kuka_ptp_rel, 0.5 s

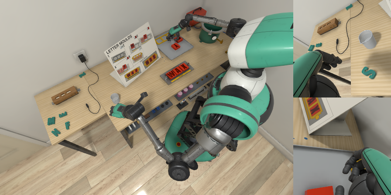R joints 52 70 -53 71 104 -54 -46, 536 -465 872, -2 0 -100, 84 54 -1, 14, tips 17 26 107, 17 67 108, 6 44 74, -10 40 66, -21 39 60. L joints 14 41 8 122 40 -91 16, 469 332 971, 0 0 -100, -100 0 0, 96, tips 15 12 123, 21 -106 124, 4 -106 125, -13 -107 122, -28 -104 102. Torso joints 274. Base. Camera 199 521 1713, 25 -41 -88, -86 -51 -1

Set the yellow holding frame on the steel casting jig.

R: PTP_REL {A1 7.93, A2 -8.03, A3 -5.16, A4 -9.85, A5 -30.35, A6 5.81, A7 47.82}
R: GRIP(12.6)
R: SET_thumb({thumb_x 0.2, thumb_y 1.3, thumb_z -0.5})
R: SET_index({index_x 0.3, index_y 1.3, index_z 0.2})
